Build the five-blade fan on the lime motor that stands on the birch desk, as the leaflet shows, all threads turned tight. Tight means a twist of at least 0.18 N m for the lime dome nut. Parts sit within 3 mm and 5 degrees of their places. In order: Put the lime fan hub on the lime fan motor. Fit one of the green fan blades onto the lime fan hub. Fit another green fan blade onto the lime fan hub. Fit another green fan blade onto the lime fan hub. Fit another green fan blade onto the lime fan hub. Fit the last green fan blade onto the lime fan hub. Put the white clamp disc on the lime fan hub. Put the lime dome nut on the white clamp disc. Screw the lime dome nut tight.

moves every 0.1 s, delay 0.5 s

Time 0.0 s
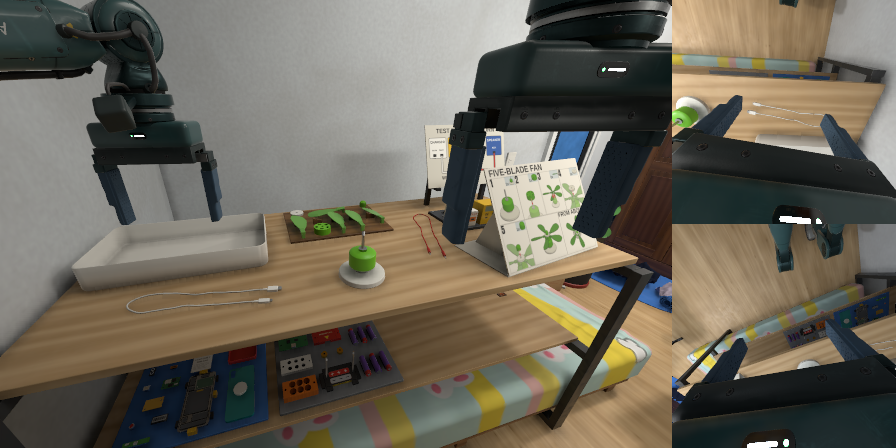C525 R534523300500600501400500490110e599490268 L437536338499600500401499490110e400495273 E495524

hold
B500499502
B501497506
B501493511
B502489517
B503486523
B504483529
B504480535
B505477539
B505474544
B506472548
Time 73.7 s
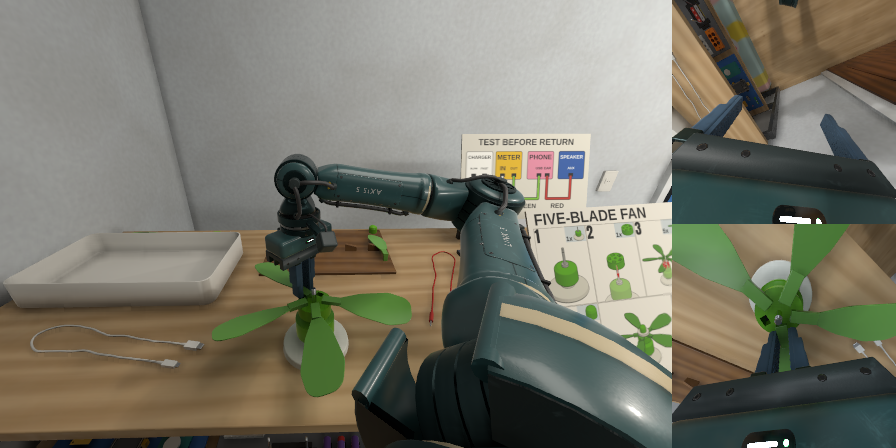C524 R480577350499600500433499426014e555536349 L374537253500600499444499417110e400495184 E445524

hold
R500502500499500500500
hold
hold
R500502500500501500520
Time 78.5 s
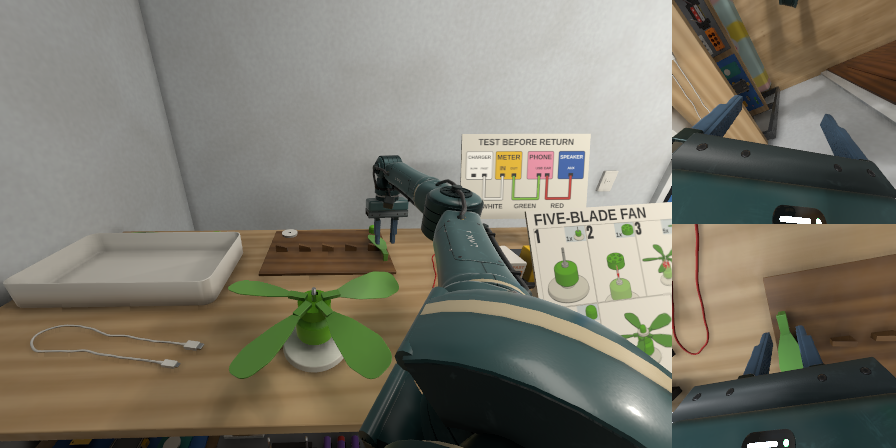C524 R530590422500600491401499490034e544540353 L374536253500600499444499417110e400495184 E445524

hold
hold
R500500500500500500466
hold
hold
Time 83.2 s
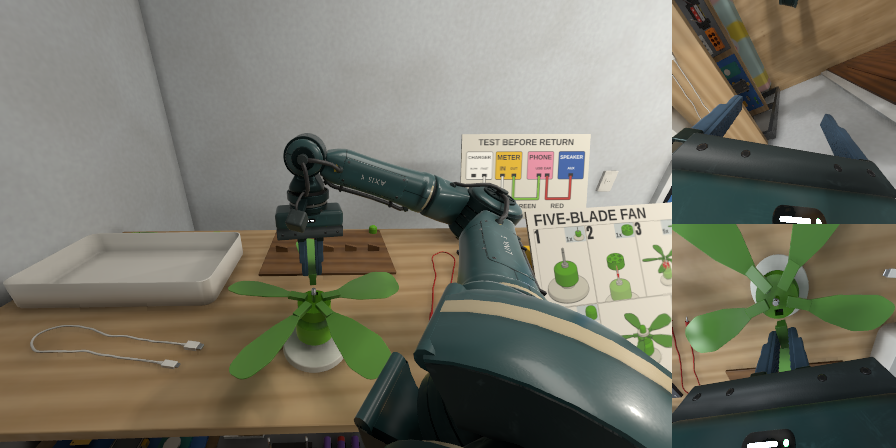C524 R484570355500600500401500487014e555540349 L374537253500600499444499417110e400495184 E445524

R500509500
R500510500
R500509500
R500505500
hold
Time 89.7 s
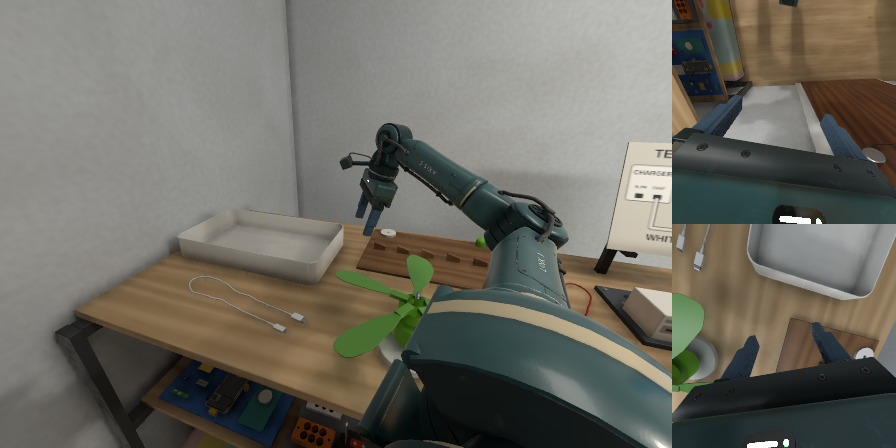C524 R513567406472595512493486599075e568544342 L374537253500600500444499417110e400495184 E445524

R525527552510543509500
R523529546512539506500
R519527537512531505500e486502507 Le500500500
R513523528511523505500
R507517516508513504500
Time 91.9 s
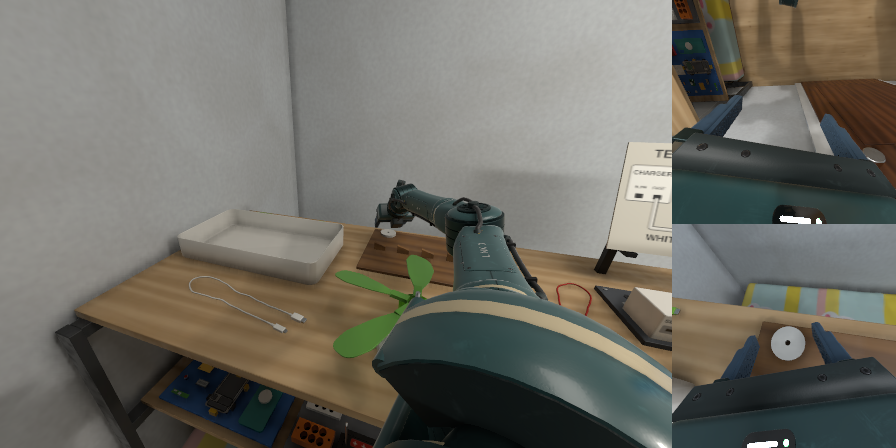C524 R540594463496571571600500505075e553547350 L374537253500600499444499417110e400495184 E445524

hold
R500499500500500500460
R500499500500500500460
R500500500500500500460
R500500500500500500460
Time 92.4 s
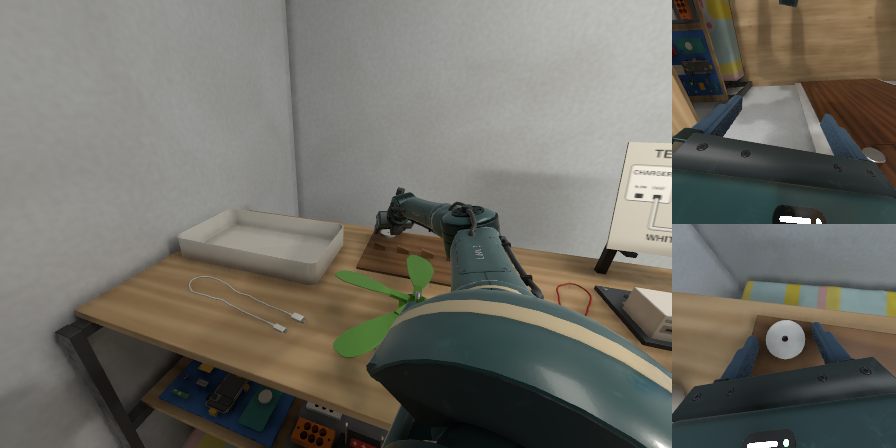C524 R540600463496571571600500505075e552548350 L374537253500600499444499417110e400495184 E445524

R500500500500500500460
R500500500500500500490
R500500500500500500490
R500500500500500500490
hold
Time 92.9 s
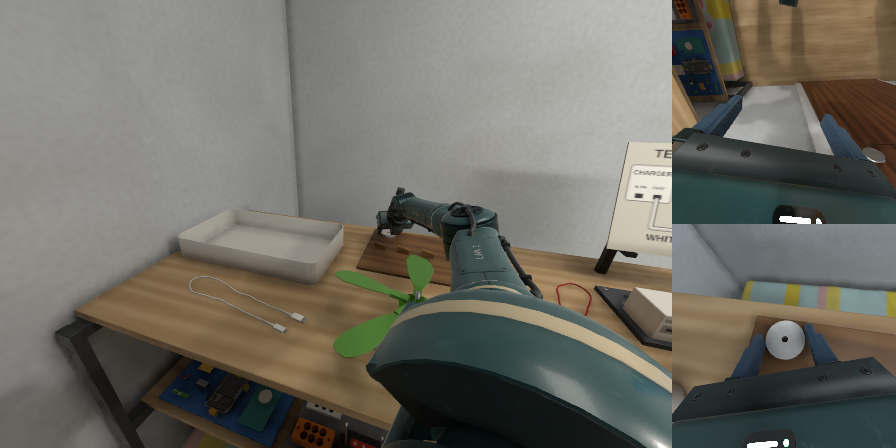C524 R540600463496571571600500505052e552548351 L374537253500600499444499417110e400495184 E445524

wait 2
R500497500
R500493500
R500484499
R499474497500498500500
R499464487499493500500
R499457474498486500500
R498454462498480500500
R497454453498475500500
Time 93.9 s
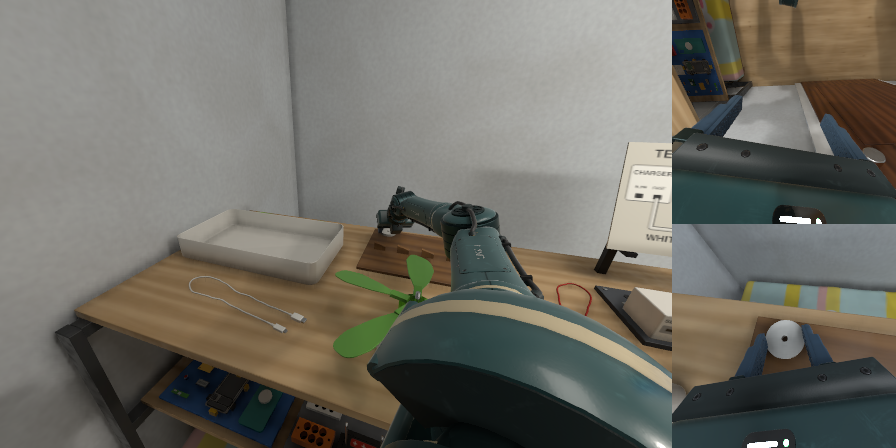C524 R540599463496571571600500505049e552548350 L374537253500600499444499417110e400495184 E445524

R497460445498472500500e536511470
R498467439498471500500
R498477435498471499500
R498484432498471499500
R498490430497472500500e522515469
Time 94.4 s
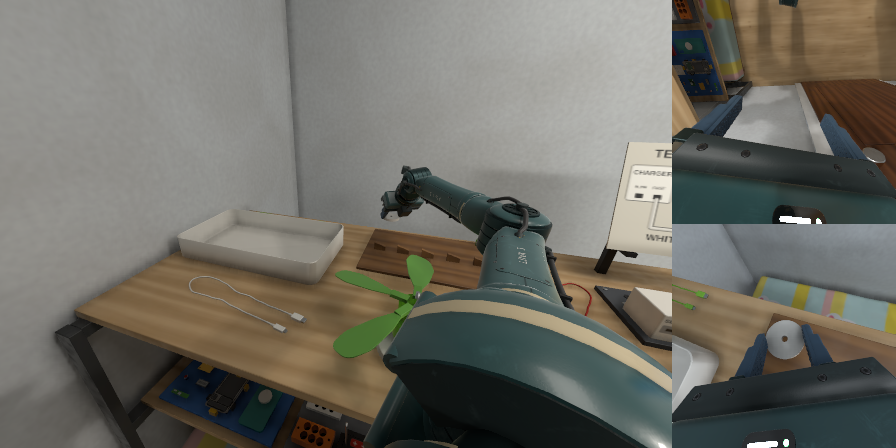C524 R540579453484572567597500523049e567545343 L374537253500600499444499417110e400495184 E445524

R499495428497472500500e518519470
R499498428498472501500
R499499428499472502500
R500500428500472503500e511519469
R500500428500473503500e508520470
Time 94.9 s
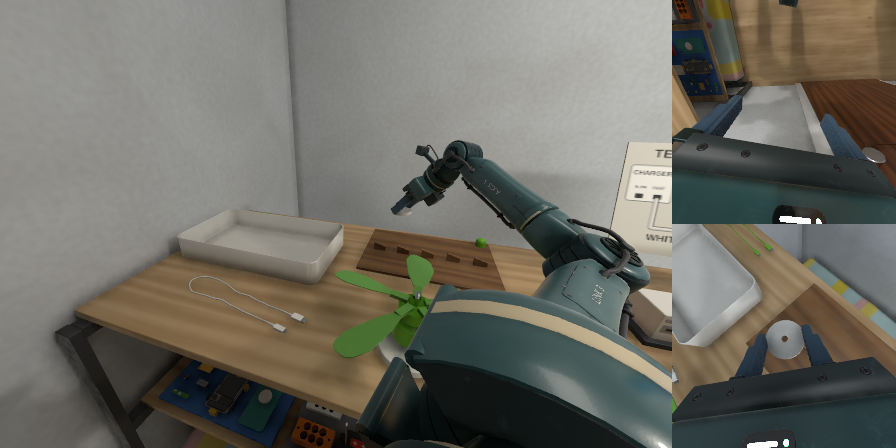C524 R539563420455574550573499568049e585551326 L374537253500600499444499417110e400495184 E445524

R501499428499473503500e506517472
R501499430499474502500
R502501439499477501500e507503472
R501502452499481501500e507498474
R501506470499488502500
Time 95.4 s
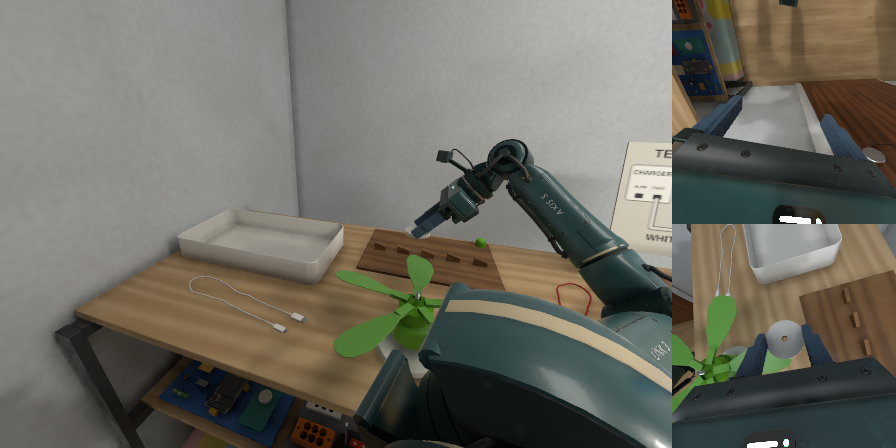C524 R540561385437574525536500593049e594561308 L374537253500600499444499417110e400495184 E445524

R500510486499494501500
R500509496
R500505499
R500502500
hold
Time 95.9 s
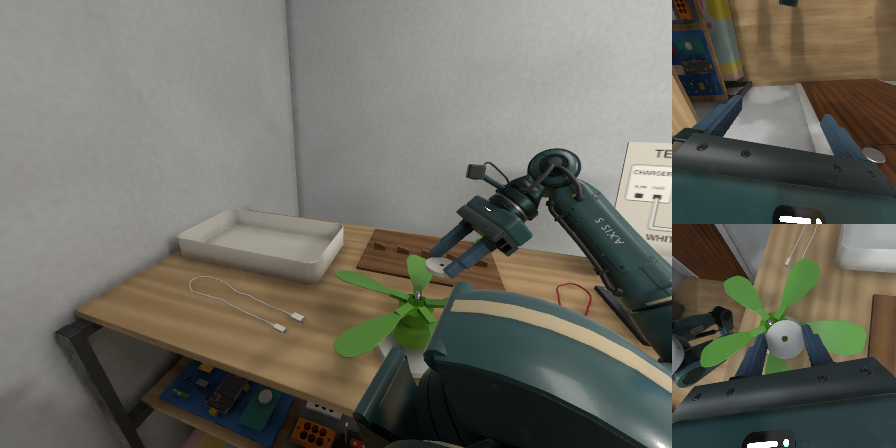C524 R541562348430572493490499599049e597566293 L374537253500600499444499417110e400495184 E445524

hold
hold
hold
R494501499
R487502498
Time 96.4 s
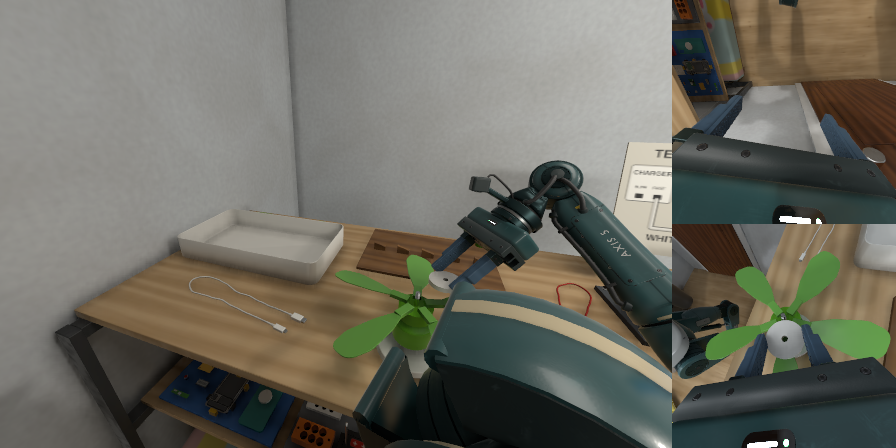C524 R541565344430571489484500599049e597568290 L374537253500600499444499417110e400495184 E445524

R481502497
R479503497501500501500
R481504498
R486505498
R492506499
R497507500
R499507500
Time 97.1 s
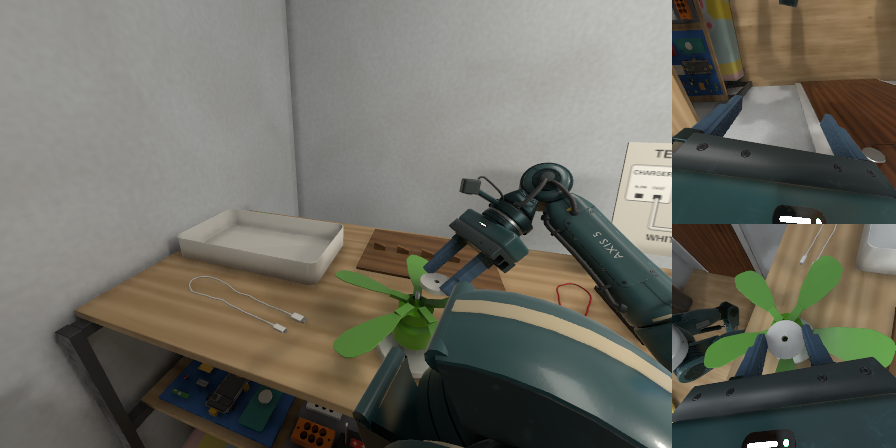C524 R536566343431571489484500599049e597568290 L374537253500600499444499417110e400495184 E445524

R500506500
R500504500
hold
hold
R500503500
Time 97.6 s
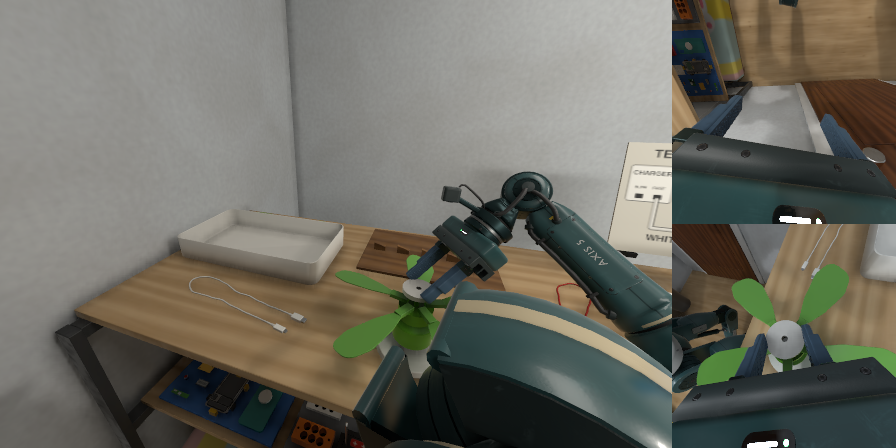C524 R529569343430571489484499599049e597569290 L374537253500600499444499417110e400495184 E445524

R500507500e499505497
R500509500e498507497
R500510500
hold
R500510500
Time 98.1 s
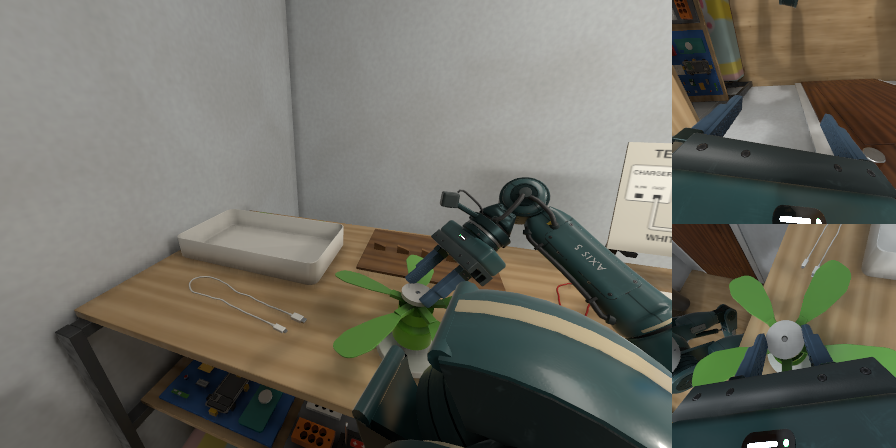C524 R529571343430571490484499599049e597570290 L374537253500600499444499417110e400495184 E445524

hold
hold
R500504500
R500499500
R500498500
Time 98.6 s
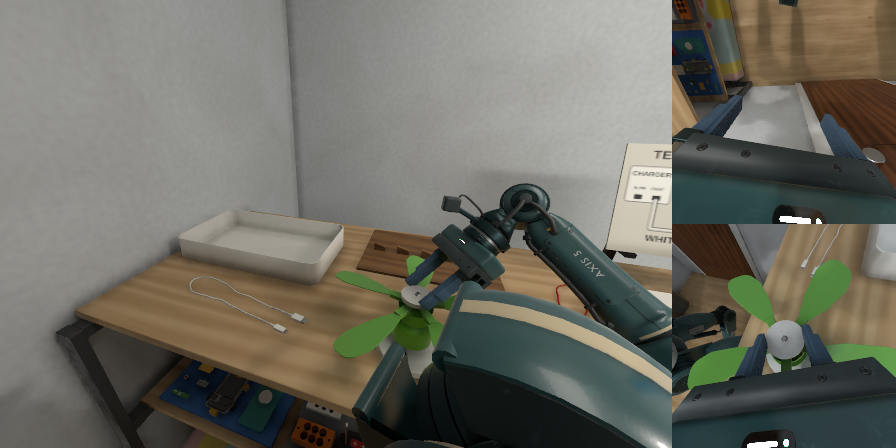C524 R529572343428569490485498599049e596572289 L374537253500600500444500417110e400495184 E445524

hold
hold
R500501500
R501502500
R501504500
R500506500
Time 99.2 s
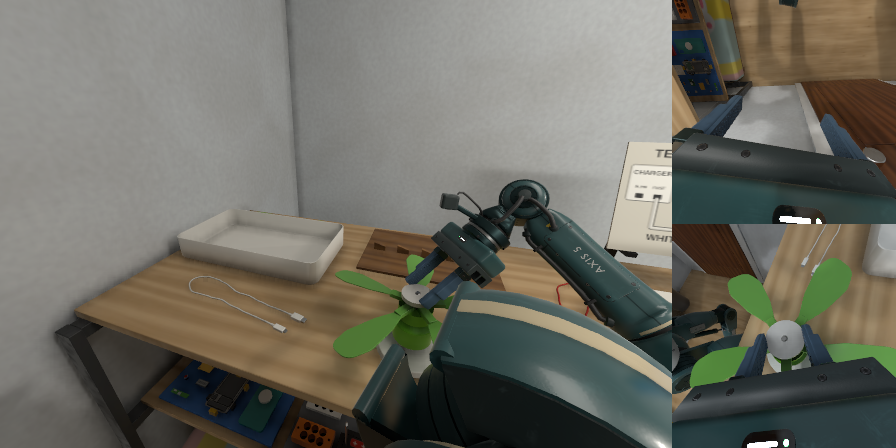C524 R529572343430571490484499599049e597571289 L374537253500600499444499417110e400495184 E445524

R499507500
R500505500
hold
hold
R500502500500500499519
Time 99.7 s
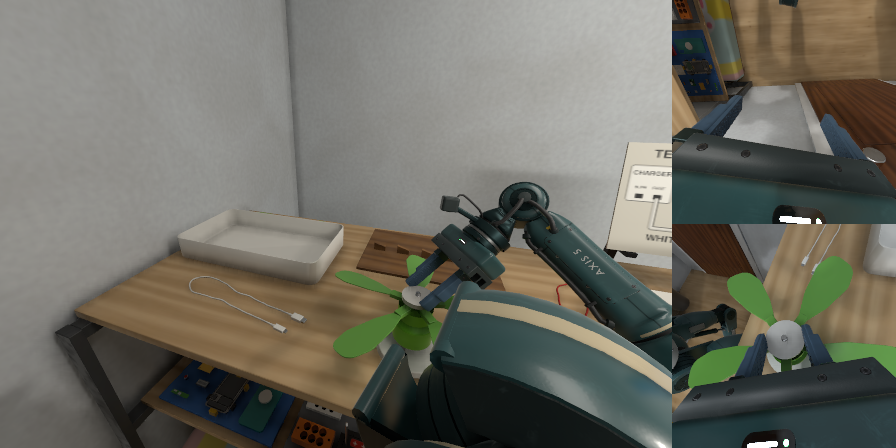C524 R530573343430570490484499599049e597571289 L374537253500600499444499417110e400495184 E445524

hold
hold
hold
hold
hold
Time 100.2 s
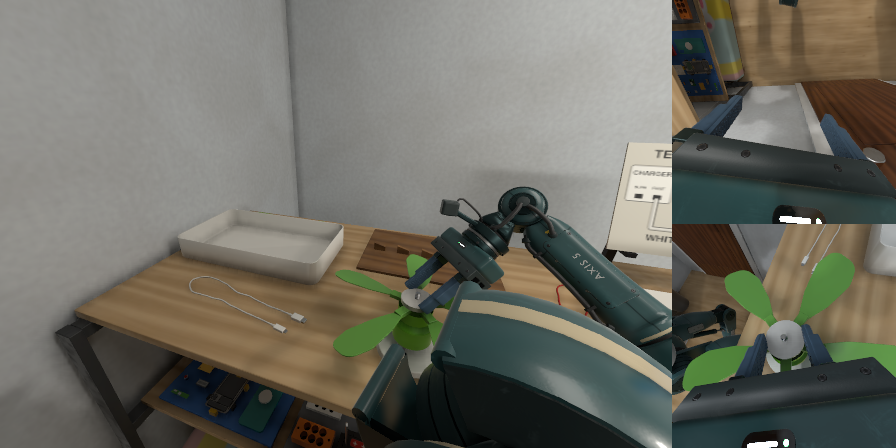C524 R529574343429570490484499599049e596572288 L374537253500600500444499417110e400495184 E445524

R500499500
R500494500
R501488502500501500500
R507481510500506499500
R514478520500512498500e502491509
R525485534500520498500e502492505
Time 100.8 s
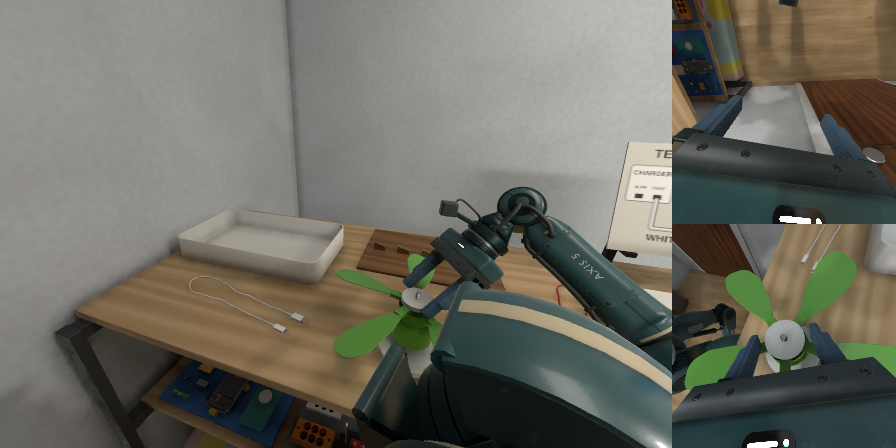C524 R529575343430571490484499599068e596572288 L374537253500600499444499417110e400495184 E445524

R534494546500527498500e502491502
R540499553499531497500e503487502
R543500555498533495500e503484506
R544500556497535494500e502483510
R545501556497535495500
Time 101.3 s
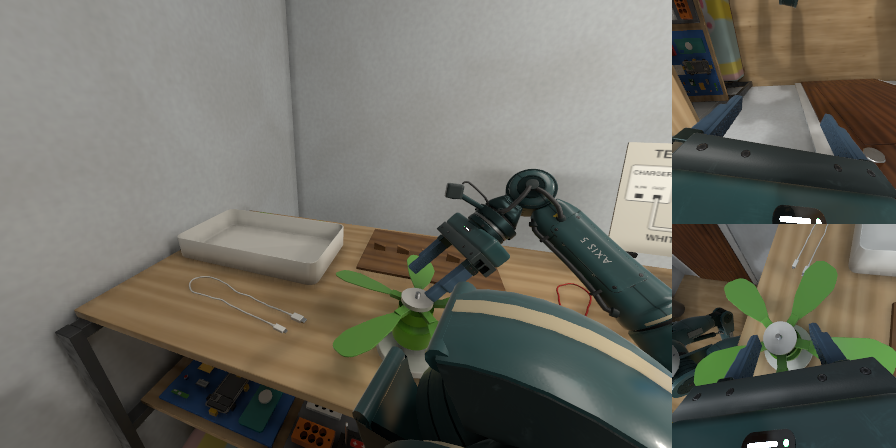C524 R533567347430572496493499600068e597568291 L374537253500600499444499417110e400495184 E445524

R546501556499535496500
R546501555501535496500e499483514
R546501554502535497500e497485517
R546502554503536498500e495487520
R547505554504536499500e493489522
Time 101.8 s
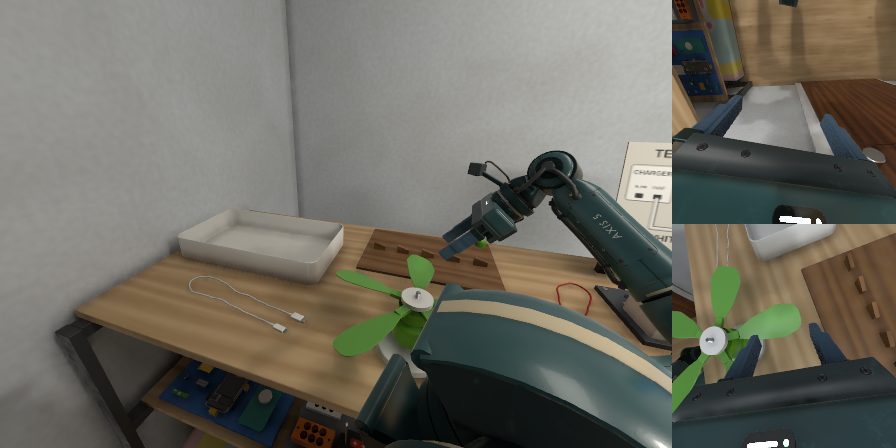C524 R554565375443577530548501588068e599561294 L374537253500600499444499417110e400495184 E445524

R547508553506536500500e490493527
R546513551506536500500e487494530
R545518549506535500500e483494534
R542525545505534500500
R538529540504532499500
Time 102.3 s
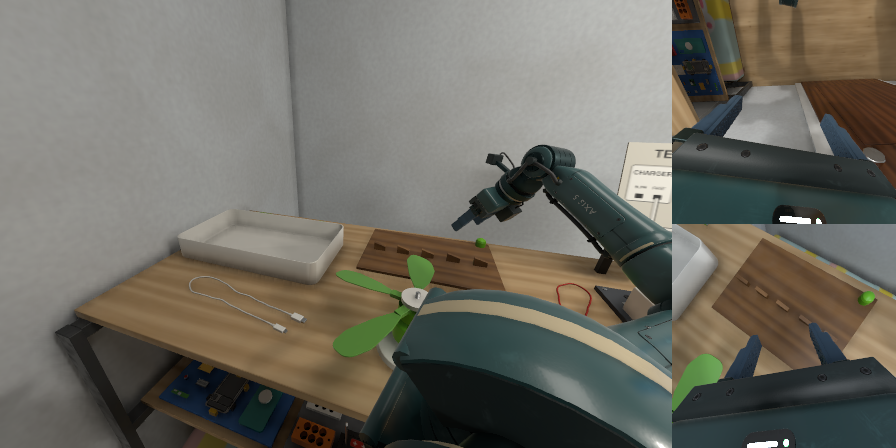C524 R578566404476579557592499540068e597551304 L374537253500600500444499417110e400495184 E445524

R532529532503527498500
R524524523503521498500
R514519513502512498500
R506514506501505498500
R502510501
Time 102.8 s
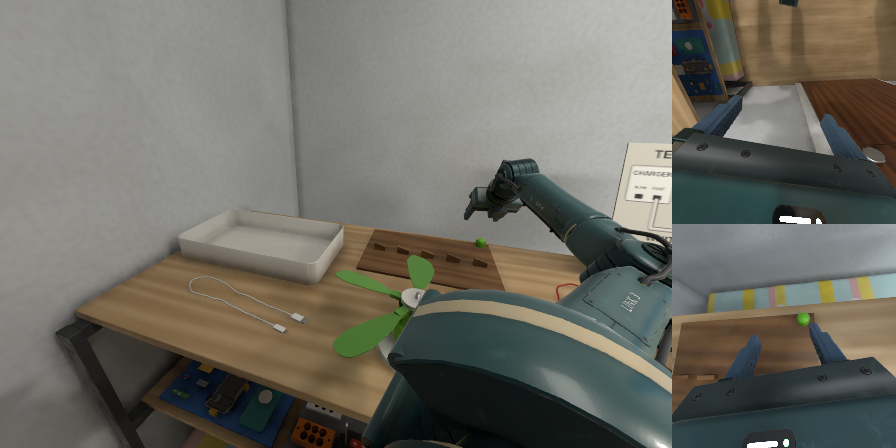C524 R602575432515574566597501477068e589548321 L374537253500600500444499417110e400495184 E445524

R500506500
R500503500
hold
hold
hold
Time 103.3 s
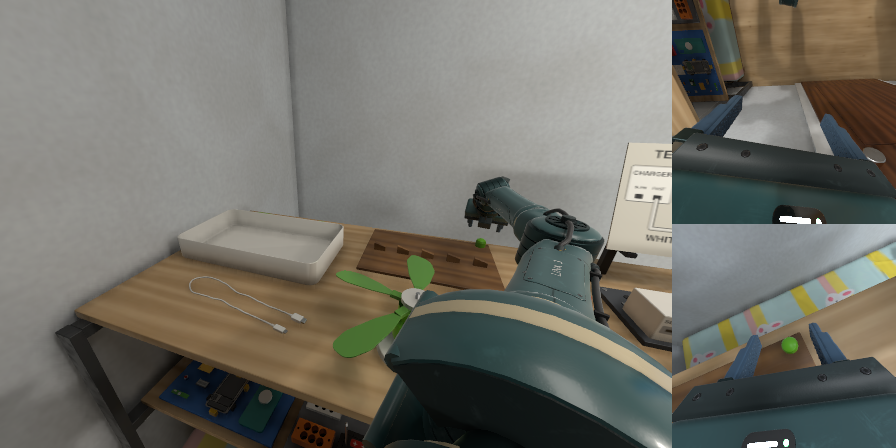C524 R612587442537571560585500447068e576547336 L374537253500600499444499417110e400495183 E445524

hold
R500503500500498500480
R500507500500496500500
R500512499500493501500
R500517499500492501500
R500519499500494500500
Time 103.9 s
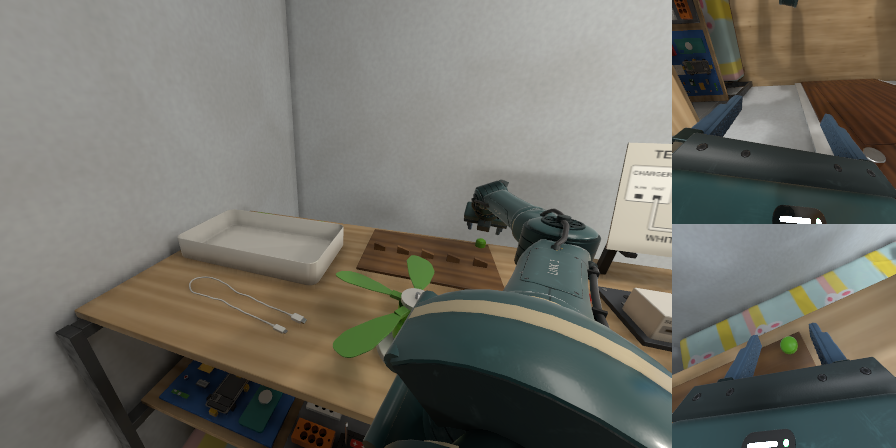C524 R613588442538571560585500447068e576547336 L374537253500600499444499417110e400495184 E445524

R499519500500497500500
R499515500
R500510500
hold
hold
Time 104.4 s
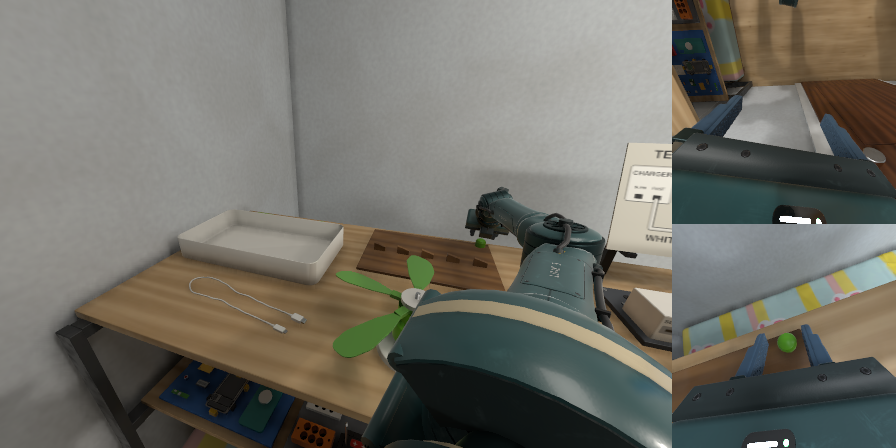C524 R613593442532571563589500455048e577548335 L374537253500600499444499417110e400495184 E445524

hold
R500495500
R500488500
R500480500e504500496
R500474500
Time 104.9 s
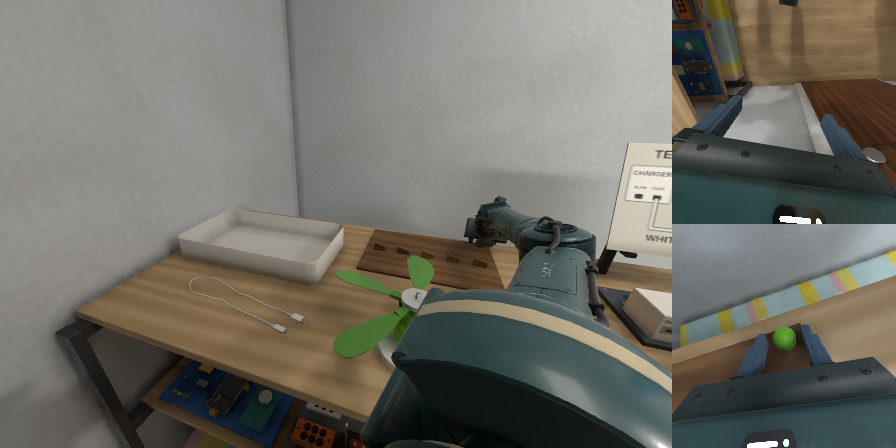C524 R613600442530571564590500457048e577549335 L374537253500600499444499417110e400495184 E445524

R500477500
R500484500
R500495500
R500502500
hold
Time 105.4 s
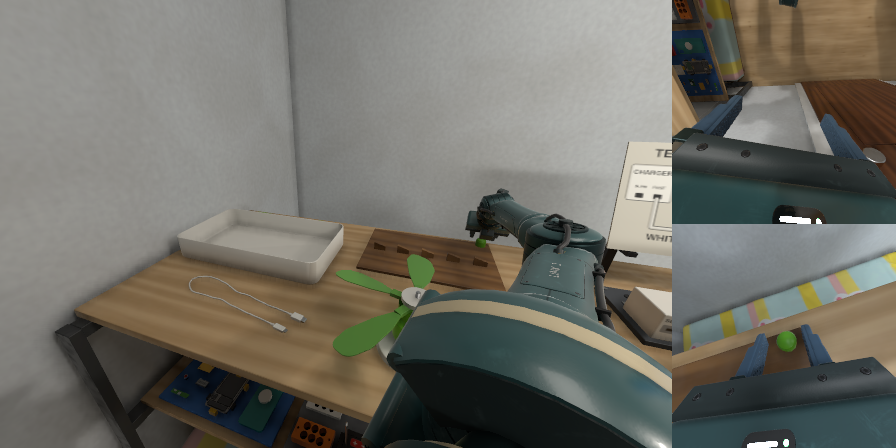C524 R612593442530571564590500457048e578547334 L374536253500600499444499417110e400495184 E445524

hold
hold
hold
hold
R500506501
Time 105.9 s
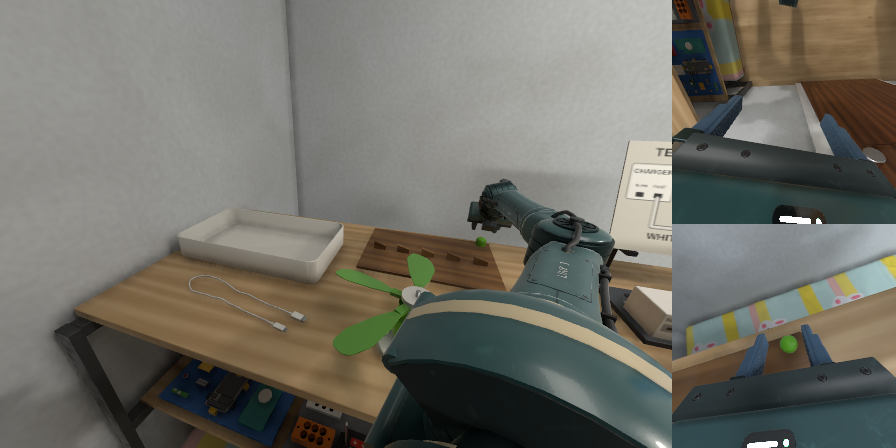C524 R612588442530571564590500457048e578547334 L374536253500600499444499417110e400495184 E445524

R500513501500499500500
R500519501
R500523500
R499520500
R500514500
hold
R500502499
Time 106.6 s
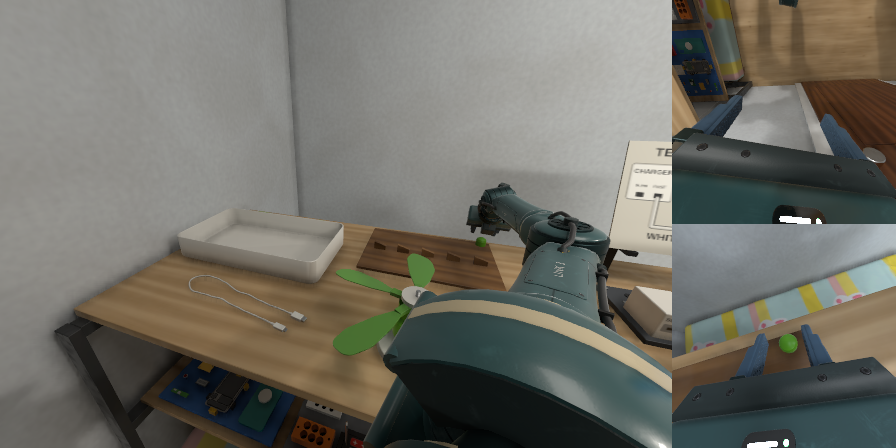C524 R612591442530571564591500458048e578547334 L374536253500600499444499417110e400495184 E445524

hold
hold
hold
hold
R501499500
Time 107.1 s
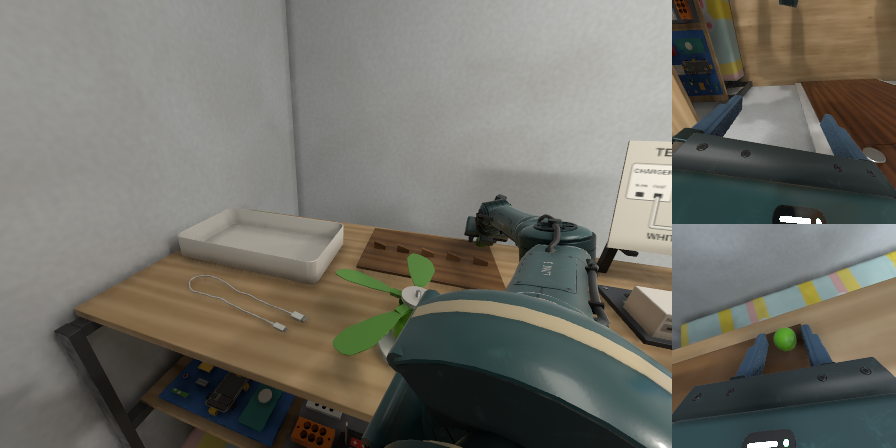C524 R612599443530571564591500458048e577548335 L374536253500600499444499417110e400495184 E445524

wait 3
R500500500500500500460
R500500500500500500460
R500500500500500500460
R500500500500500500466
hold
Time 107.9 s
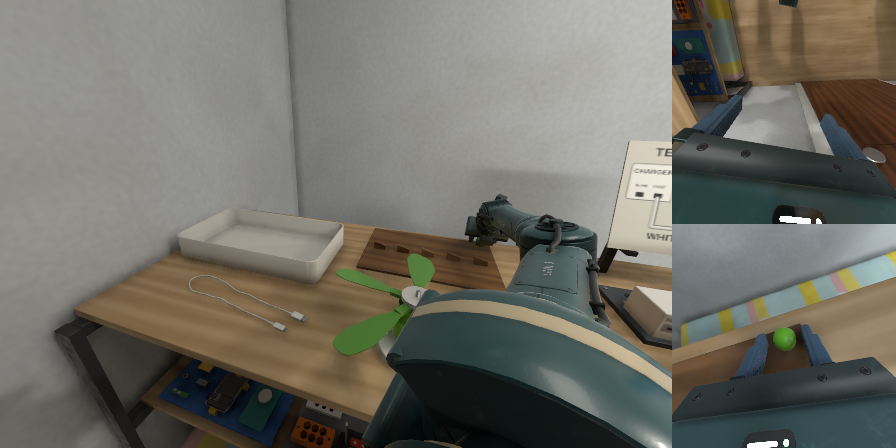C524 R613599442530571564591500458048e577548335 L374536253500600499444499417110e400495184 E445524

hold
hold
hold
hold
hold
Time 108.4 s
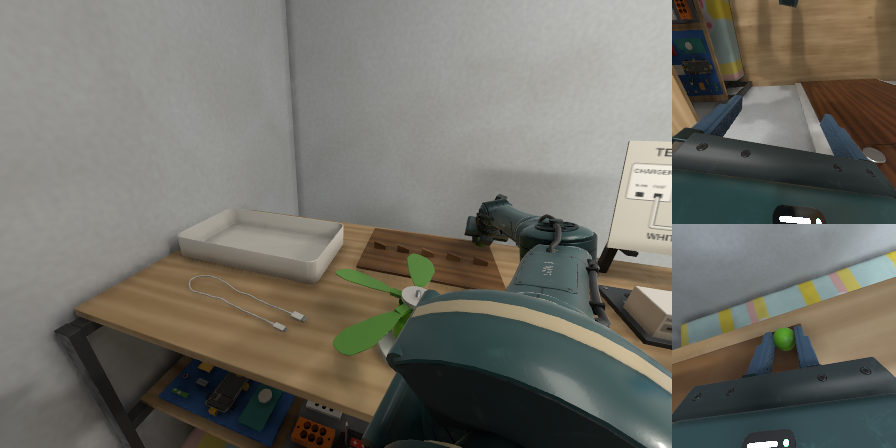C524 R613599442530571564591500458028e577548335 L374536253500600499444499417110e400495184 E445524

R500499500
R500496500
R500490500
R500482500
R496473496500496500500
R490464489499491500500e520497480
R483458480498484501500e525501471
R475456472498476501500
R469459464498471501500
R465463459497470500500
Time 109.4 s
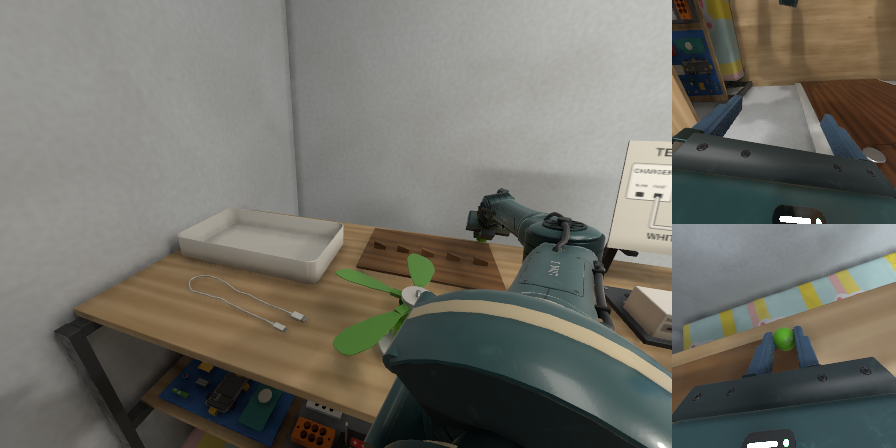C524 R613595442530571564591500458028e578547334 L374536253500600499444499417110e400495184 E445524

R462470456497469500500e516505470
R459478453497468500500e513508471
R458485449497468500500e511509473
R457491447496468500500e508511476
R457496446497468501500e506513479
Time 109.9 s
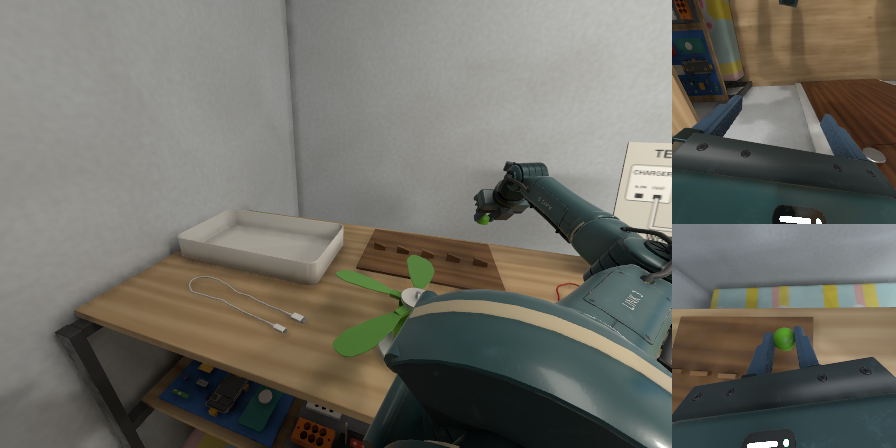C524 R600572428503573568600499496028e590547319 L374537253500600499444499417110e400495184 E445524

R457499446497469502500e505512478
R457500445498469503500e503515480
R457500444500469504500e502517480
R458501444501470504500e500518484
R458500444501470504500e499518486
